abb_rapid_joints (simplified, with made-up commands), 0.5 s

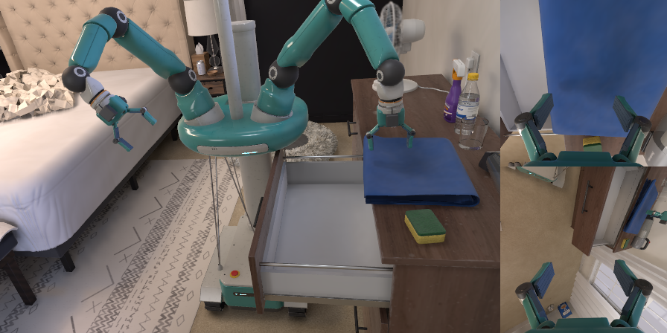R joints 7 28 88 21 67 -31, 519 -162 1072, 0 64 -77, -26 74 62, 96. L joints 44 21 102 -25 44 -28, 351 538 933, -2 5 -100, 1 100 5, 96. Torso joints 583. Camera 1422 364 1480, -85 -21 -48, -18 98 -12
T_ROB_R: MoveAbsJ [7.0,28.5,88.5,21.4,66.9,-31.4], v10, fine, tool0;
T_ROB_R: g_MoveTo 96.0;
T_ROB_L: MoveAbsJ [44.2,21.2,102.3,-25.4,43.7,-28.2], v10, fine, tool0;
T_ROB_L: g_MoveTo 96.0;
Set_torso [583.5];

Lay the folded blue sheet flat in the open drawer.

T_ROB_L: MoveAbsJ [51.9,29.0,88.0,-16.4,47.9,-44.4], v150, fine, tool0;
